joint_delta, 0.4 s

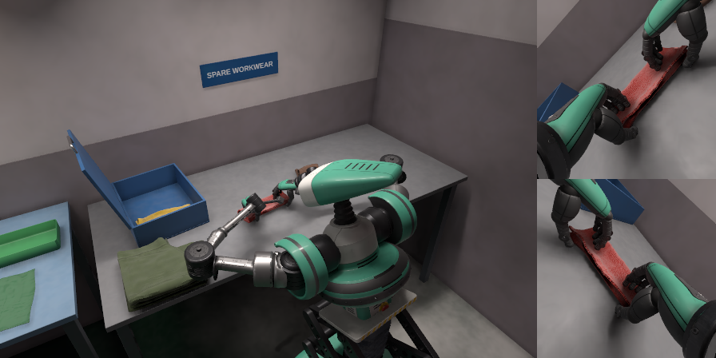R joints 117 53 -95 120 -123 52 -129, 583 -66 26, 18 11 -98, 86 47 21, 42, tips 15 19 125, 21 75 125, 4 76 125, -13 76 122, -28 77 109. L joints 112 54 -90 123 51 -60 59, 578 80 25, 20 -8 -98, -91 35 -21, 42, tips 15 -18 124, 21 -75 126, 4 -75 125, -13 -76 122, -28 -78 109. Torso joints 91. Base. Camera -489 667 1003, 71 -44 -55, -55 -83 -4

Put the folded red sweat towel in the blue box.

R496498499499493499504501t500500500i500500501m500500501l500500500 L497500499500495502502501t500500500i500500500m500500500r500500500l500500500 B500500500
